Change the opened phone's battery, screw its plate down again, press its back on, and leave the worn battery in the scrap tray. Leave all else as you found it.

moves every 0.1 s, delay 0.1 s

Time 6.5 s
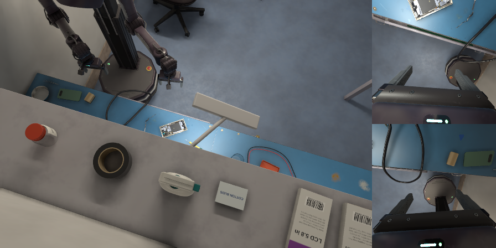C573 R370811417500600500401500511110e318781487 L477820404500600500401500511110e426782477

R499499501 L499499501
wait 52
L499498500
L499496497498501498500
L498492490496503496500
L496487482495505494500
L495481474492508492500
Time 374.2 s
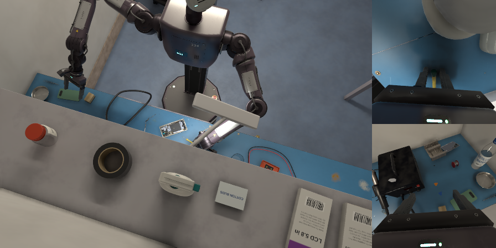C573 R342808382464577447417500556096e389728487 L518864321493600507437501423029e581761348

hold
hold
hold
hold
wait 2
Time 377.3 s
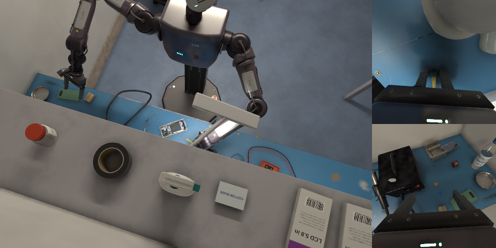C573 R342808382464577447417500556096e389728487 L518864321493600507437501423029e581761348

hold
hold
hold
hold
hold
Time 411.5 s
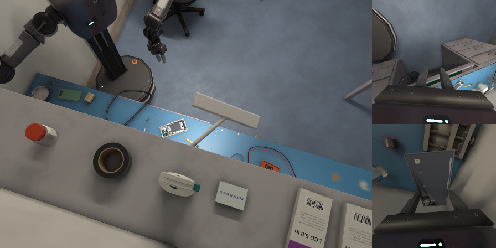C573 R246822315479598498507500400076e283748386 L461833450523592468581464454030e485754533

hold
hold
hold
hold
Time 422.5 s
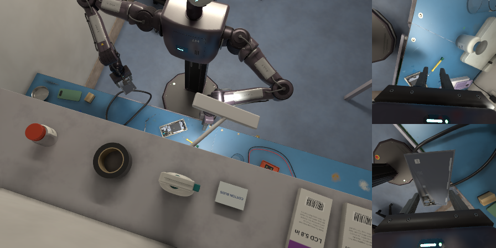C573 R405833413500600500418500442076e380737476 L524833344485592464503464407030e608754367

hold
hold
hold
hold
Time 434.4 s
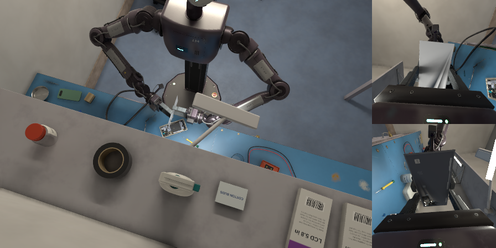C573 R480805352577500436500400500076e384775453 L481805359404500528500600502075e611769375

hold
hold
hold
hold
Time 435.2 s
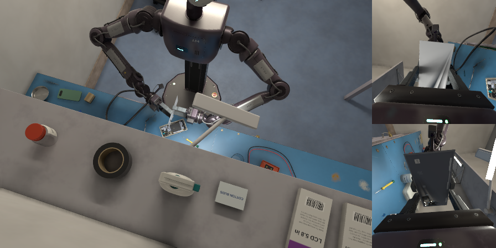C573 R480805352577500436500400500076e384775453 L481805359404500528500600502075e611769375

hold
hold
hold
hold
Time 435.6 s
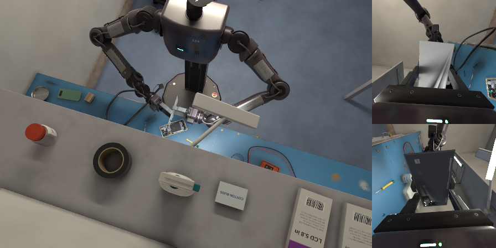C573 R480805352577500436500400500076e384775453 L481805359404500528500600502075e611769375

hold
hold
hold
hold
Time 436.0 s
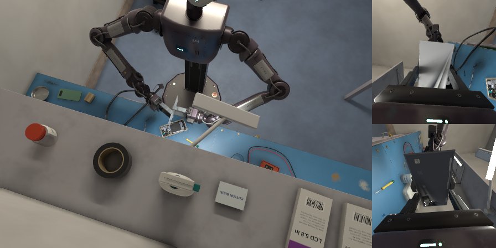C573 R480805352577500436500400500076e384775453 L481805359404500528500600502075e611769375

hold
hold
hold
hold
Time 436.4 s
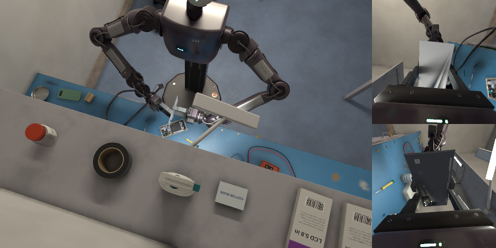C573 R480805352577500436500400500076e384775453 L481805359404500528500600502075e611769375

hold
hold
hold
hold
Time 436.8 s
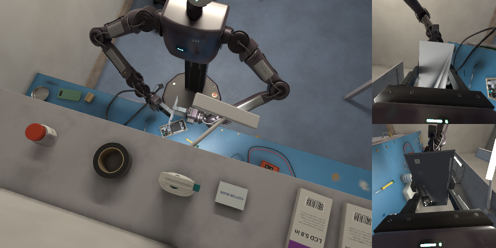C573 R480805352577500436500400500076e384775453 L481805359404500528500600502075e611769375

hold
R501499502500500501521
hold
R501500501 L500500501
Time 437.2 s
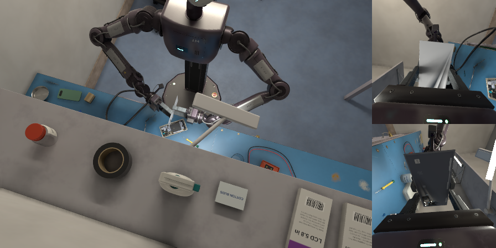C573 R480804352576500435500400500076e384775453 L481804359404499528500600503075e611769375

hold
hold
R500499501
R498499503
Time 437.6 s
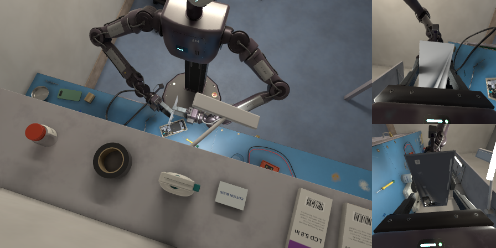C573 R480805352577501436501400500097e384775453 L481805359404500528500600503075e611769375

R495499506
R490499510 L500499501499500499500
R482499516 L500500501
R476499521 L501503501497501497500
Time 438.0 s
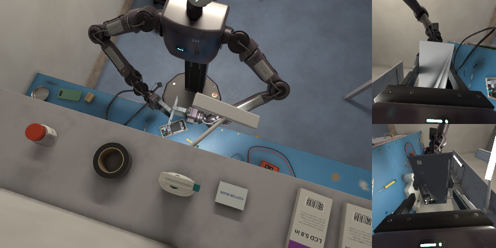C573 R476805356577501436501400500097e382771457 L481805359404501528501600502075e611768375

R471501526 L501508501492501493500
R467501530 L501513500487501489500
R462503534 L502519500482503484500
R460503536 L503523499479504481500
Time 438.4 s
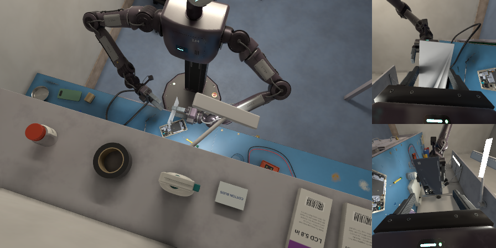C573 R461805368576501435501400500097e379757468 L482811359406522528518597483075e611764373

R461503535499500499500 L504525499478505480500
R466503531 L505526498479507480500e486485483
R475502522 L505527498480508479500
R485502513500500500500 L506527497480509479500
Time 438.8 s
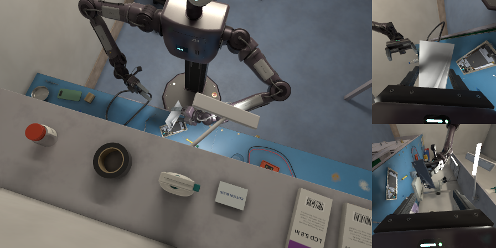C573 R445807382576500435500400500097e379744474 L484824358425561523544573448075e606758366

R495501506 L507527498481511479500
L507526497483512479500
R501499501 L507526498484512478500
L507526498484513478500
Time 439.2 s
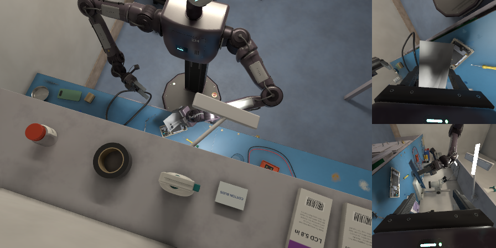C573 R444807382576500435500400500097e379743475 L486836356453587515551540424075e592754357

L507525498486514478500
L508525497488514477500e444488483
L508525497489514478500
L507523497491513481500
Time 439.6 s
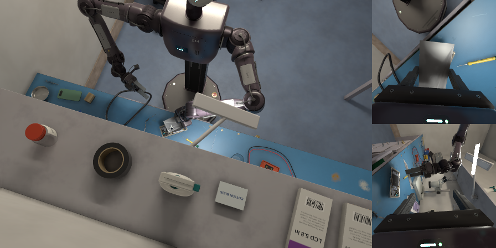C573 R444807383576500435500400500097e379743475 L489848355487599505541510409075e569750349

L506522498493510485500
L505520500496506490500
L503518501
L502515501
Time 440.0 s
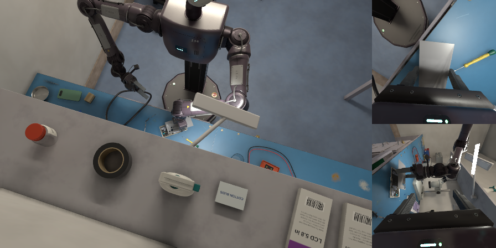C573 R444807383576500435500400500097e379743475 L491855354500600501534501406075e556752349

L501511501
L500506501
L500502501
hold
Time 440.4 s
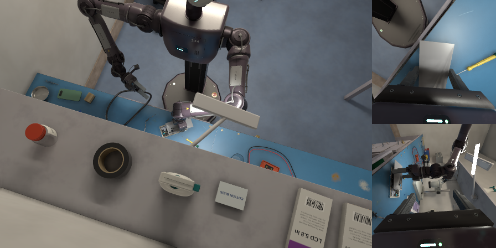C573 R444807383576500435500400500097e379743475 L490859354500600501534501406075e556754350

hold
hold
hold
hold
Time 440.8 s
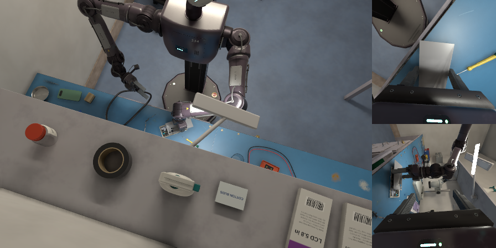C573 R444807383576500435500400500097e379743475 L491859354499600501534501406075e556754350

hold
hold
hold
R502499500 L502500500
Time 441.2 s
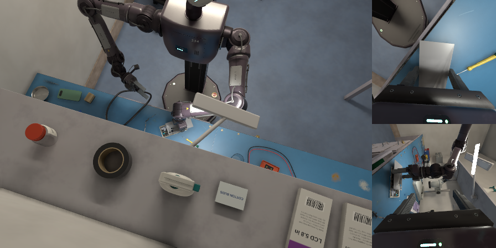C573 R444807383576500435500400500097e379743475 L490859354499600501534501406075e556754350

hold
R502499500 L502499501
hold
hold
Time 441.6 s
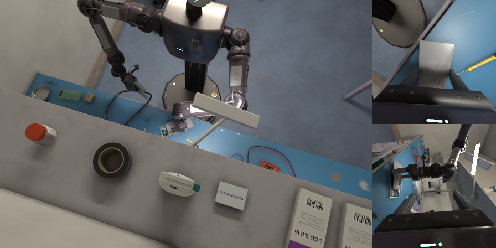C573 R444807382576500435500400500097e379743475 L491859354499600501534501406075e556754349

hold
hold
hold
L496500499
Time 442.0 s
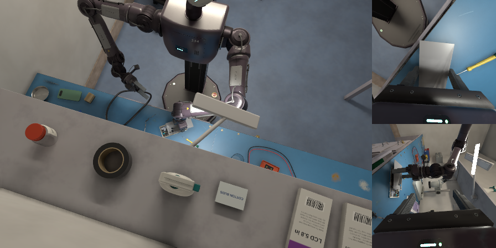C573 R444807382576500435500400500097e379743475 L491859354499600501534501406075e556754349

L492501497
L489501496499500499500
L487501495
L486501495
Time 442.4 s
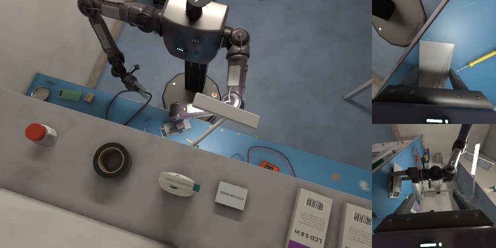C573 R444807382576500435500400500097e379743475 L486860352501600500534500406075e550755350

L488501496
L492501497
L496501498
L499502499
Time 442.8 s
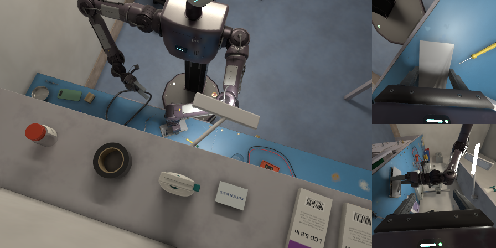C573 R444807382576500435500400500097e379743475 L481861350500600500534500406075e546755351

L500503501
L501502501
L501501500
hold
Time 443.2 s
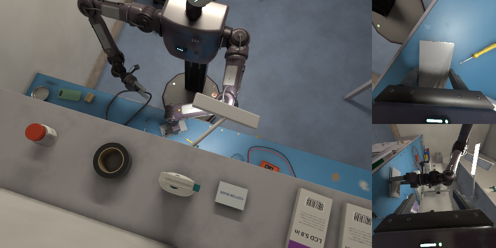C573 R444807382576500435500400500097e379743475 L481862350500600500534500406075e546756351

L501500501
hold
hold
L502499501500500500511
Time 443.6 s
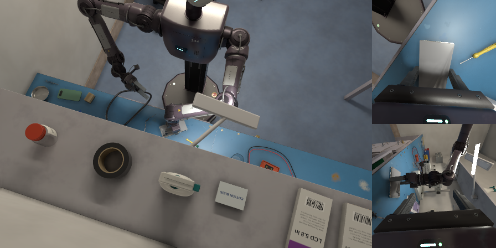C573 R444807382576500435500400500097e379743475 L481862351500600500534500406075e546756351

hold
hold
hold
hold
hold
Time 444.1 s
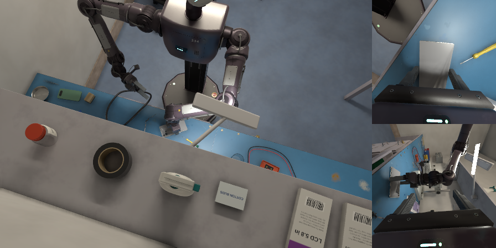C573 R444807382576500435500400500097e379743475 L481862351501600500534500406086e546756351

hold
L501498500
L501496500500500500497
L501494501
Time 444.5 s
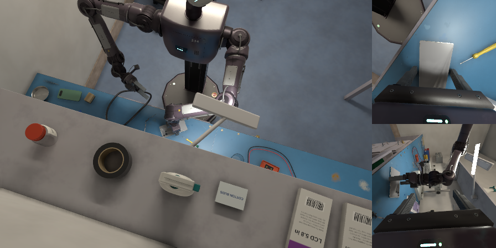C573 R444807382576500435500400500097e379743475 L481861350501600500534500406086e546756351

L501493501
L500495500
L499498500500500500497
L499500500
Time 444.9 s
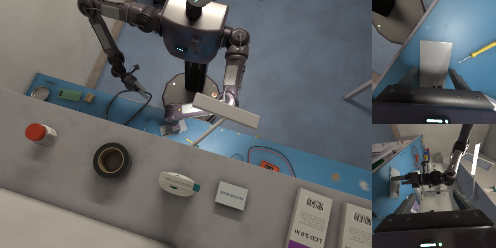C573 R444807382576500435500400500097e379743475 L481859350501600500534500406080e546755351

L499500500500500500497
L499500500
L499500500499500501497
L499500500
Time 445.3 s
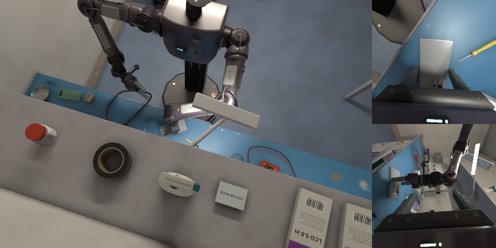C573 R444807382576500435500400500097e379743475 L480860350501600500534500406074e545755351

L500500500500500500497
L500500500
L500500500500500500497
hold
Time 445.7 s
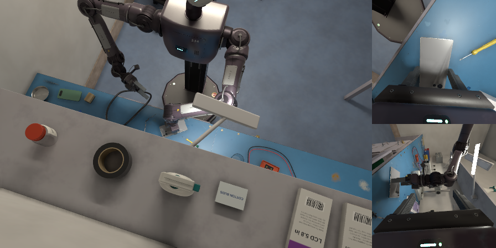C573 R444807382576500435500400500097e379743475 L480860350500600500534500406068e544755351

L501499501500500500497
hold
L501499501499500500497
hold
